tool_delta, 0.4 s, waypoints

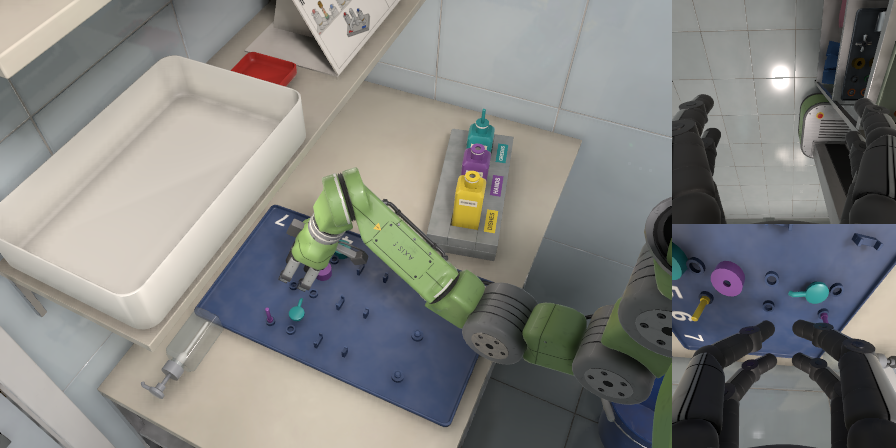R -135 931 666, -41 90 12, -27 0 -96, 16, tips 18 -16 147, 18 16 147, -18 16 146, -18 -16 146. L -260 990 108, 0 100 0, 51 0 86, 126, tips 18 74 147, 18 -74 147, -18 -74 147, -18 74 147. Base. Camera 1873, -5 77 64, 100 7 0

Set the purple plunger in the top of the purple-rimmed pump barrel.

R469567534500491501501t500500500i500500501m500500501r500500501 L500500500500500500500 B500500500
